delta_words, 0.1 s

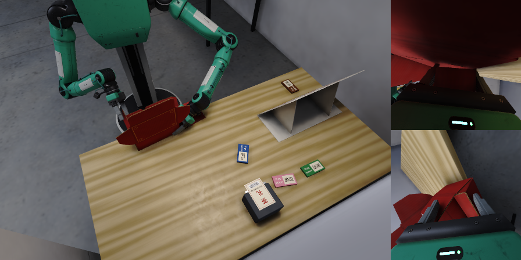R -387 898 692, 34 71 -62, -3 66 75, 85. L -157 981 677, -76 53 -37, 45 2 -89, 79. Base. Camera 1777, -3 83 55, 100 3 0

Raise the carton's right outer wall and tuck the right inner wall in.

R right 22 near 5 tipnear 3 ccw 7 tipleft 6 close 10 L down 11 away 1 tipnear 1 tipright 2 close 1 B500500500
